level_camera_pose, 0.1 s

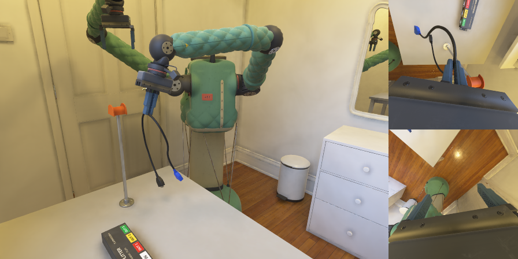R -327 -17 1081, 0 100 0, -100 0 -9, 110. L -153 192 764, -25 95 -19, -77 -31 -56, 6. Camera 552, 0 32 95, 100 0 0
R418496520500600500400500491110 L462548441475595481423469444006

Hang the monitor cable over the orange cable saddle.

L455538446472594479425465444000
